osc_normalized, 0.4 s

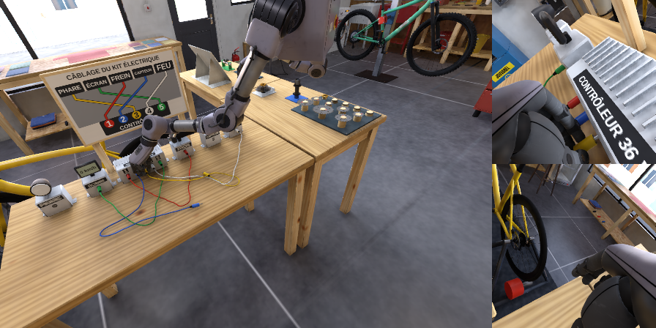R 400 -330 214, 0 2 -100, 100 0 0, 96, tips 15 -12 123, 26 106 124, 5 106 125, -16 106 122, -40 102 103. L 560 440 49, 0 -1 -100, -50 -87 1, 7, tips 16 -35 124, 21 -57 125, 5 -55 125, -12 -43 55, -28 -40 50. Base. Camera -201 920 672, 36 -68 -63, -91 -42 -7

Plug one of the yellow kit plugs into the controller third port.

[0.000, 0.000, 0.000, 0.000, 0.000, 0.000, -1.00, 0.000, 0.000, 0.000, 0.000, 0.000, 0.000, 0.000, 0.000, 0.000, 0.000, 0.000, 0.000, 0.000, 0.000, 0.000, 0.017, 0.001, -0.007, 0.000, 0.000, 0.000, 1.00, 0.000, 0.000, 0.000, 0.000, 0.000, 0.000, 0.000, 0.000, 0.000, 0.000, 0.000, 0.000, 0.000, 0.000, 0.000, 0.000, 0.000, 0.000]
